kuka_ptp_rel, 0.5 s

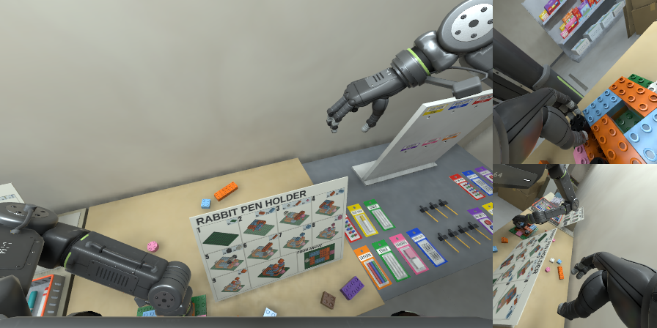R joints 95 65 -78 105 123 -79 -44, 448 -219 423, 0 0 -100, 6 100 0, 51, tips 13 8 105, 20 71 105, 6 71 105, -8 34 55, -18 33 50. L joints 54 46 -125 131 66 -59 -82, 86 151 51, -1 0 -100, 99 16 -1, 26, tips 12 -20 105, 20 -58 105, 5 -59 106, -9 -36 47, -18 -35 42. Torso joints 818. Base. Head 0 52. Camera 128 -1 702, 62 0 -78, 0 -100 0

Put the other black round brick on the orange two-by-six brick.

R: GRIP(51.5)
L: PTP_REL {A1 1.09, A2 0.86, A3 0.28, A4 2.51, A5 0.22, A6 -1.18, A7 1.14}
L: GRIP(39.0)
L: SET_thumb({thumb_x 0.0, thumb_y 8.1, thumb_z 0.2})
L: SET_index({index_x 0.1, index_y -6.4, index_z 0.2})
L: SET_middle({middle_x -0.1, middle_y -6.3, middle_z -0.6})
L: SET_ring({ring_x 0.5, ring_y 0.5, ring_z 2.4})
L: SET_little({little_x -0.6, little_y 0.2, little_z 2.4})
